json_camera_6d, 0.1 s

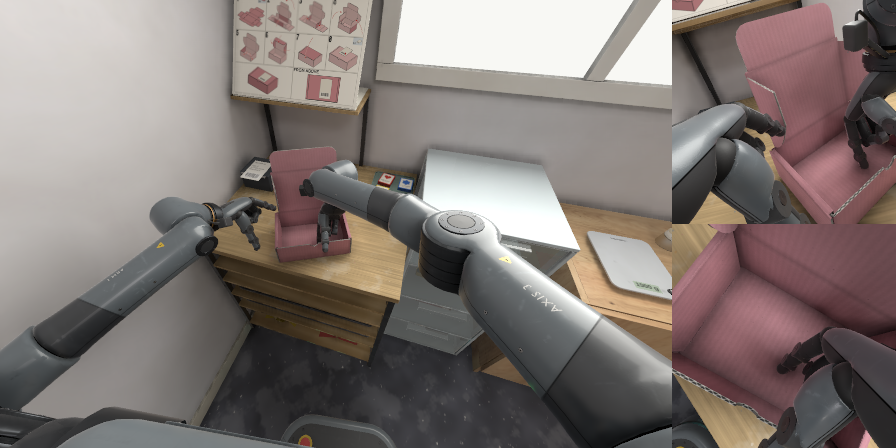R -37 57 744, -9 99 14, -13 -15 98, 63, tips 17 -13 122, 27 89 127, 6 44 75, -13 40 67. L -198 6 675, 43 54 72, -13 83 -54, 73, tips 17 14 122, 29 -109 122, 6 -43 75, -13 -40 67. Base. Camera 1377, 0 -68 -73
{"right": {"position": [-0.037, 0.057, 0.744], "rotation": [-0.988, -0.069, -0.139, -0.128, -0.146, 0.981], "gripper": 0.063, "thumb": [0.017, -0.013, 0.122], "index": [0.027, 0.089, 0.127], "middle": [0.006, 0.044, 0.075], "ring": [-0.013, 0.040, 0.067]}, "left": {"position": [-0.198, 0.006, 0.675], "rotation": [0.892, -0.138, -0.430, -0.133, 0.829, -0.543], "gripper": 0.073, "thumb": [0.017, 0.014, 0.122], "index": [0.029, -0.109, 0.122], "middle": [0.006, -0.043, 0.075], "ring": [-0.013, -0.040, 0.067]}, "base": [0.000, 0.000, 0.000]}

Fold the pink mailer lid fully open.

{"right": {"position": [-0.036, 0.064, 0.745], "rotation": [-0.989, -0.066, -0.131, -0.122, -0.125, 0.985], "gripper": 0.067, "thumb": [0.017, -0.012, 0.122], "index": [0.028, 0.097, 0.125], "middle": [0.006, 0.044, 0.075], "ring": [-0.013, 0.040, 0.067]}, "left": {"position": [-0.198, 0.030, 0.661], "rotation": [0.921, -0.136, -0.365, -0.149, 0.742, -0.653], "gripper": 0.072, "thumb": [0.017, 0.014, 0.121], "index": [0.028, -0.106, 0.123], "middle": [0.006, -0.043, 0.076], "ring": [-0.013, -0.040, 0.067]}, "base": [0.000, 0.000, 0.000]}
